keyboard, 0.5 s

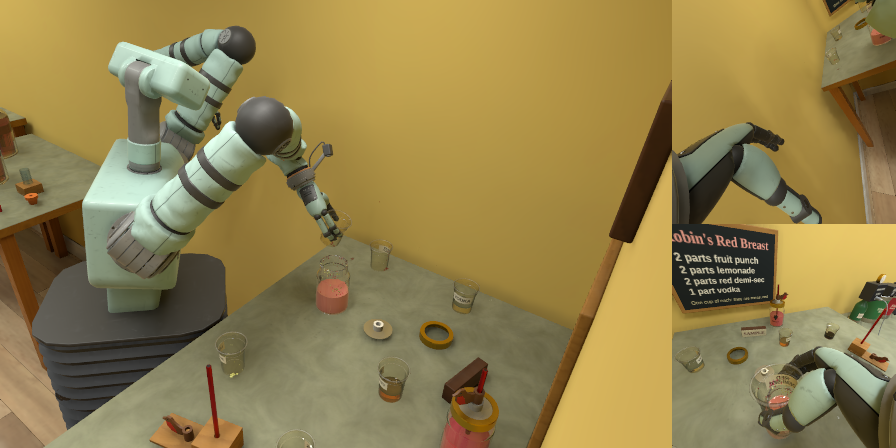R 25 555 930, 56 81 19, 8 18 -98, 44, tips 13 11 104, 18 66 105, 3 68 105. L -378 499 1379, 0 100 0, -98 0 -19, 81, tips 13 10 103, 18 -89 104, 3 -89 105. Camera 759, 2 51 86, 100 -5 0

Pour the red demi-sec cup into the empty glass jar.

R> d128 r12 s38 k5 q2 l11 x15 L> d1
